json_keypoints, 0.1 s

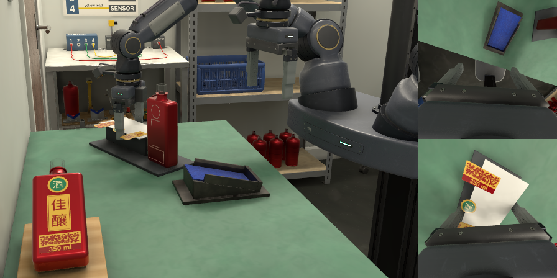R 586 -317 875, 0 0 -100, -71 -70 0, 110. L 437 86 1058, 0 0 -100, 0 -100 0, 110. Base. Camera 1059 929 1291, -47 -82 -32, -87 49 2
{"right": {"points": [585.9, -317.5, 994.9, 631.8, -271.5, 874.9, 539.3, -362.9, 874.9]}, "left": {"points": [437.5, 86.2, 1178.1, 437.3, 21.3, 1058.1, 437.3, 151.3, 1058.2]}, "base": [0.0, 0.0, 0.000]}

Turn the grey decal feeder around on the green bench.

{"right": {"points": [592.8, -315.0, 996.8, 628.4, -260.0, 877.1, 558.2, -369.5, 876.6]}, "left": {"points": [437.6, 86.3, 1178.0, 437.4, 21.4, 1057.9, 437.4, 151.4, 1058.0]}, "base": [0.0, -0.1, 0.000]}
